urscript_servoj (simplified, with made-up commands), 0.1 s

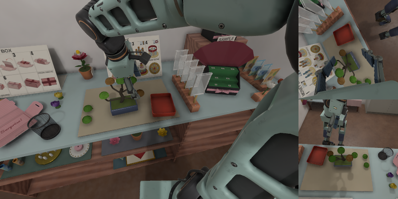R joints -127 -3 -84 108 -28 69 -36, 410 182 285, 33 -22 -92, -94 0 -34, 100. Torso joints 329. Camera 0 134 618, 70 -1 -72, -1 -100 0
servoj([-2.2082, -0.0536, -1.4647, 1.8826, -0.4826, 1.2007, -0.6259])
rq_move(70)
set_torso([0.329])

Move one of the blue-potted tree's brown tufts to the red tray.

servoj([-2.2861, -0.1130, -1.4950, 1.8823, -0.5473, 1.2306, -0.5700])
